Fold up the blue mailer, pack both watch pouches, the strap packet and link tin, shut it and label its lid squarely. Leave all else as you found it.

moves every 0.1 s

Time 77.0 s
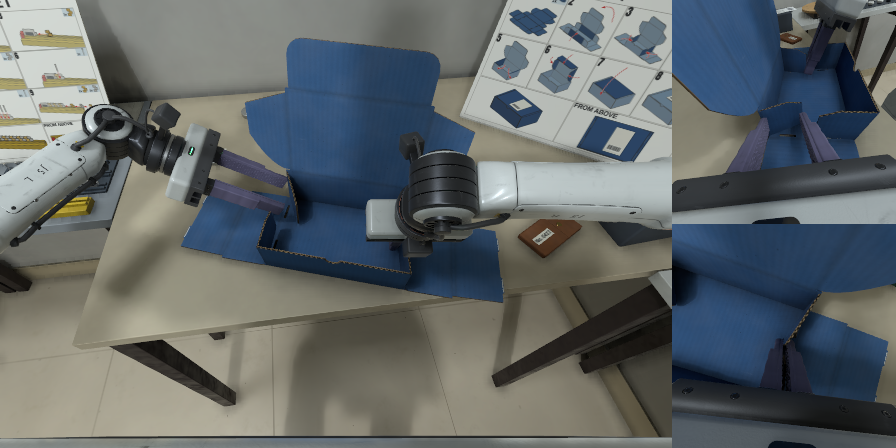C554 R529622329502593537600499499006e602551293 L479611348585552502502501400051e396571276 E500554

L487503490
L473503490499501502494
L463502493500501504500
L463500495497498505487
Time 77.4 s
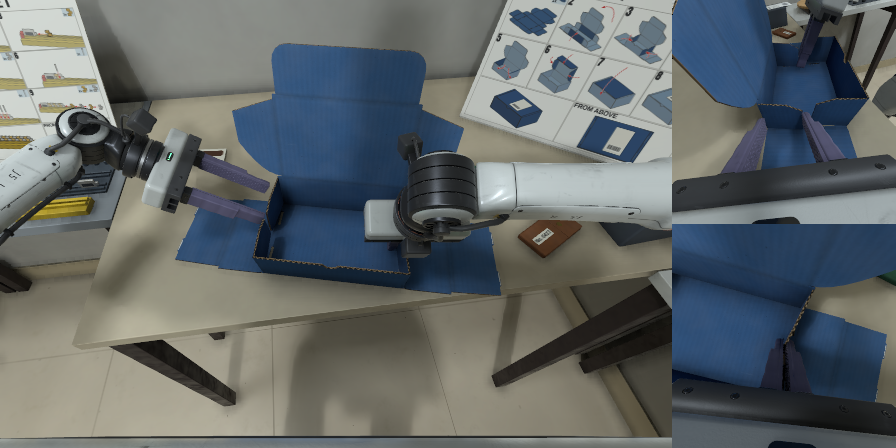C554 R529622329501593537600499500005e602551293 L469612344584555501500500400059e390569272 E500554

L469499495492493505500
L475498494489490505479
L479498493487488504500
L481497494487487503494
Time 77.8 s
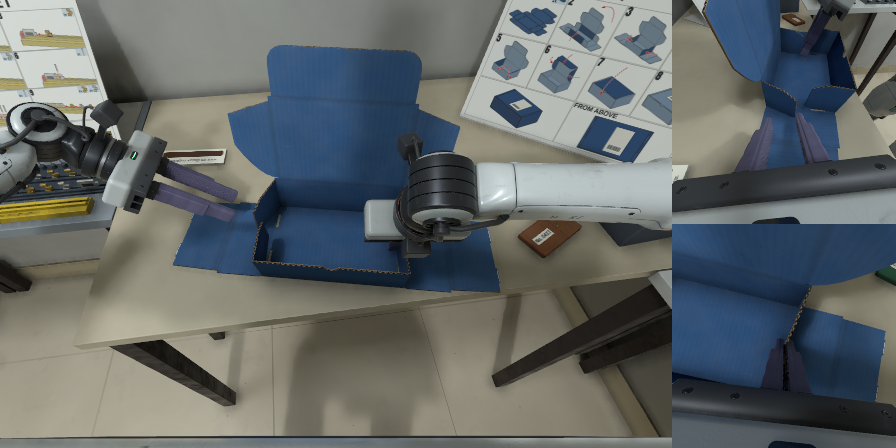C554 R528622329501593537600499500004e602551293 L457611341579561503515486402038e384564267 E500554

L482498494487488503500
L482498494488488503494
L483498495488488503500
L484499496487488503496
